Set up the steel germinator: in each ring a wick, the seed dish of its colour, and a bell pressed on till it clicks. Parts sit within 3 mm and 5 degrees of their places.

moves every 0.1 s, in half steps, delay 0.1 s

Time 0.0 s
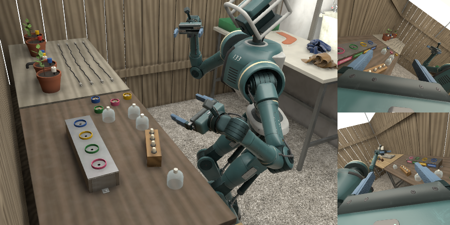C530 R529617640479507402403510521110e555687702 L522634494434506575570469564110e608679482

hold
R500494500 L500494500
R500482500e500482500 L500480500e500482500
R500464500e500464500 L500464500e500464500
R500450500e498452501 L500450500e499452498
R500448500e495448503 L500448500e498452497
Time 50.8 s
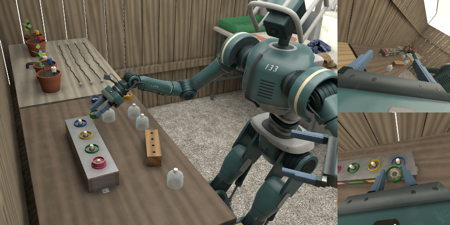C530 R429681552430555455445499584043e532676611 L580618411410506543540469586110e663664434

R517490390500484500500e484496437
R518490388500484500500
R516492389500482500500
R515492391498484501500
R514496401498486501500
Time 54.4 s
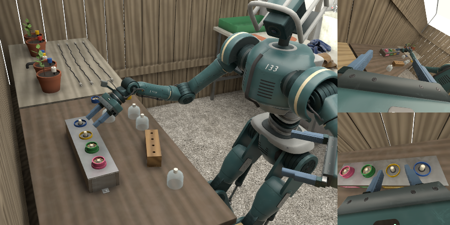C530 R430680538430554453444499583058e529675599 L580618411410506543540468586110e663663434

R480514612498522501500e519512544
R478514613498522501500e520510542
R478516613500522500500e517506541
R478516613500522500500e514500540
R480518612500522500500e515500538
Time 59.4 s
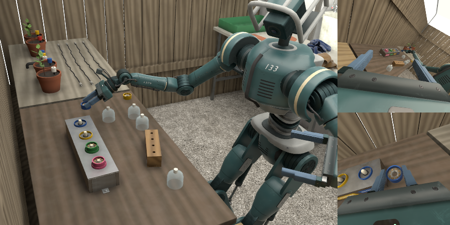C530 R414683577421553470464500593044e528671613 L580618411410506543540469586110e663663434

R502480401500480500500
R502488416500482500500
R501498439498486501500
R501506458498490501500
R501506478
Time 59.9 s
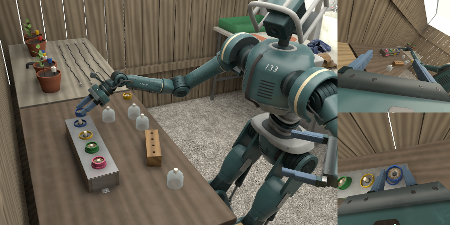C530 R414679553427553457449500586044e523668603 L580618411410506543540469586110e663664434

hold
hold
hold
R498510501502500499500
R496520500
R497526499
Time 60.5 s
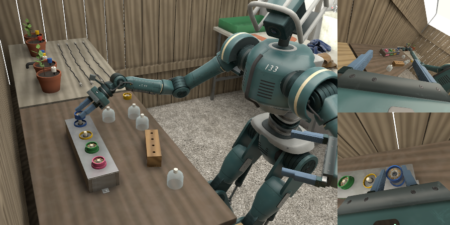C530 R414680550428553455447499585044e523668601 L580618411410506543540469586110e663664434

R500526500
R500528500
R500528500
R500518500
hold
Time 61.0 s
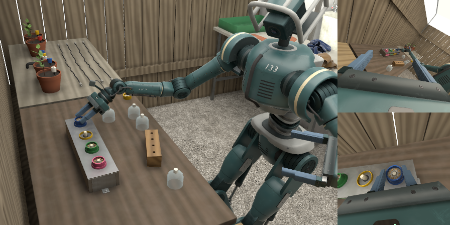C530 R414688550428553455447499585044e523669601 L580618411410506543540469586110e663664434

hold
R499502503500500500510
hold
hold
R499498498
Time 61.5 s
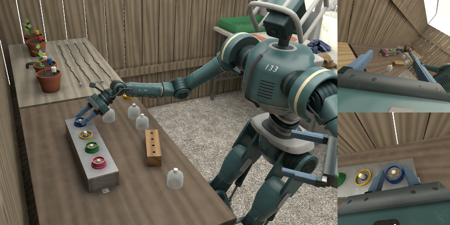C530 R414689550428553455446499584053e524670601 L580618411410506543540469586110e663664434

R501488502
R505470509500502500500
R513464534500506500500
R526474564502512499500e524520541
R535488588501516497505e537528555
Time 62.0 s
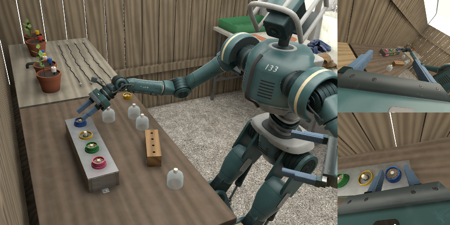C530 R415684553427553456448499586054e524670604 L580618411410506543540468586110e663664434

R541496597499518498500e544528563
R541502601500518500500e548522567
R540506604502518499500e551520563
R540508604501518497500
R541512601501518497500
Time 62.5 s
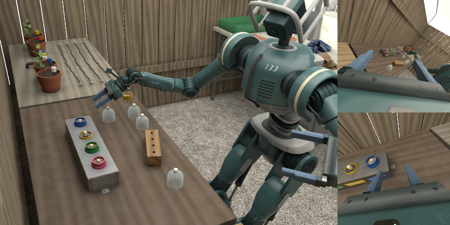C530 R427683581421554470464499593059e536676619 L580618411410506543540469586110e663663434

R541512601499518498500
R540514604499518498500
R539514602501518497500
R539514602502520499500
R539516602502520499500
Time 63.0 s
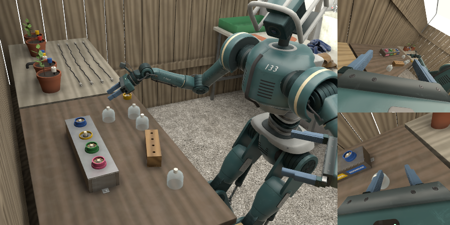C530 R438686609419556484480500598059e551679634 L580618411410506543540469586110e663664434

R539520602501518497500
R539522602501518497500
R539526602501518497500
R537530594499518498500
R532532583500516500500
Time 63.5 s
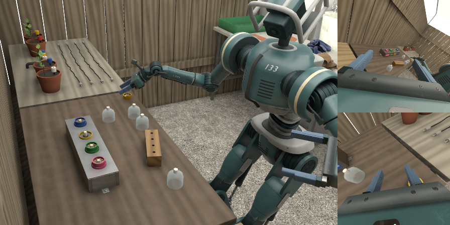C530 R449692636418557498497500600059e565679642 L580618411410506543540469586110e663664434

R524534560502512499500
R515534538502508499500
R507526519
R502514508
hold
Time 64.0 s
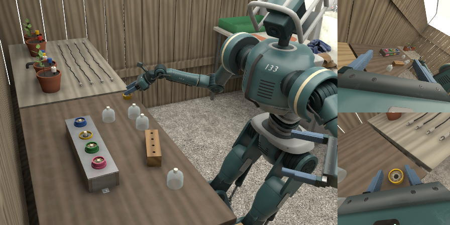C530 R453700648418557504505500600059e573680642 L580618411410506543540469586110e663664434

hold
hold
R499512498
R500522500500500500497
R500526500
R500522500
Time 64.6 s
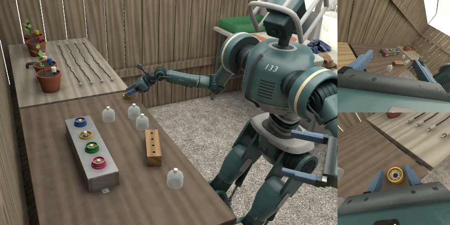C530 R453703648418557504505499600056e573681642 L580618411410506543540469586110e663664434

R500512500
hold
hold
R500500500500500500484
hold
hold
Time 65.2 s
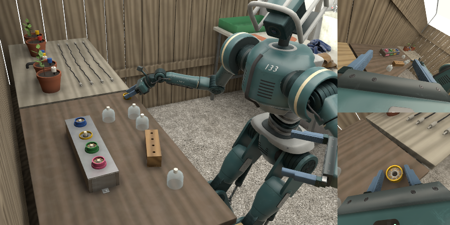C530 R454705647418557504505499600051e573681641 L580618411410506543540469586110e663664434

hold
hold
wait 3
R499480494
R497460483500498500500
R491448457500492500500
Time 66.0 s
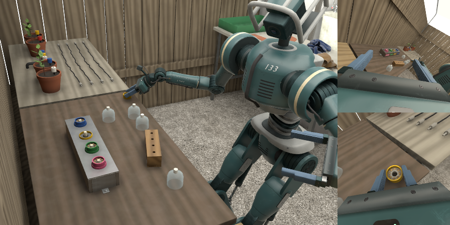C530 R453702647418557504505499600043e573681641 L580618411410506543540469586110e663664434

R486450432500486500500
R479456413500482500500
R477460402500482500500
R477466398499480498500
R478470395497480499500
